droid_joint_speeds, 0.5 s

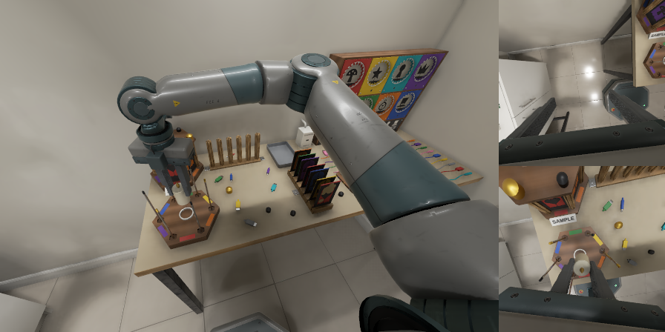R joints 102 7 -91 101 -78 88 -67, 503 79 138, 0 0 -100, -33 -94 0, 36. L joints -7 118 19 101 119 -94 18, 458 536 295, 0 0 -100, 0 -100 0, 128. Torso joints 595. Base. Head -16 42. Camera 135 -20 527, 71 -21 -67, -27 -96 0

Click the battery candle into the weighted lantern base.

[-0.02, -0.02, -0.03, -0.01, -0.01, -0.02, 0.02, 0.79, 0.00, 0.00, 0.00, 0.00, 0.00, 0.00, 0.00, 0.00, -0.001, 0.000, 0.000, 0.000, 0.00, 0.00]
